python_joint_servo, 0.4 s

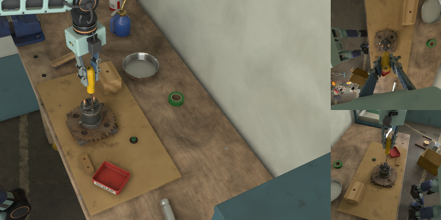R joints -16 9 -12 93 2 78 -103, 466 35 282, 0 0 -100, 96 27 0, 26. Torso joints 357. Camera 225 -786 1125, 35 55 -76, 89 -46 8
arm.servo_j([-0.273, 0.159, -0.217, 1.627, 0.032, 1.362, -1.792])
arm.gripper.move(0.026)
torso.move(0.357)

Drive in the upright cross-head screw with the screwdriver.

arm.servo_j([-0.326, 0.169, -0.276, 1.627, 0.044, 1.363, -0.938])
arm.gripper.move(0.000)
